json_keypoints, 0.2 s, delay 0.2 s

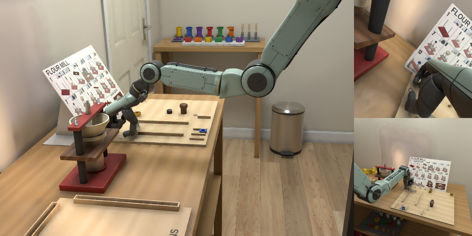R 624 393 17, 1 1 -100, 77 64 2, 13, tips 22 33 128, 23 79 131, 8 52 89, -14 48 80. Base. Camera -524 1048 582, 73 -58 -36, -63 -77 -3
{"arm": {"points": [622.4, 391.8, 137.1, 611.4, 382.7, 16.9, 636.7, 404.0, 17.5], "thumb": [22.4, 33.5, 128.5], "index": [23.5, 79.1, 130.5], "middle": [8.1, 52.3, 89.2], "ring": [-13.6, 48.3, 79.6]}, "base": [0.0, 0.0, 0.000]}

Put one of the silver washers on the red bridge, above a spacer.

{"arm": {"points": [623.1, 391.2, 126.3, 612.2, 382.1, 6.0, 637.7, 403.5, 6.6], "thumb": [22.5, 33.3, 128.5], "index": [23.6, 79.5, 130.0], "middle": [8.1, 52.3, 89.4], "ring": [-13.6, 48.2, 79.6]}}
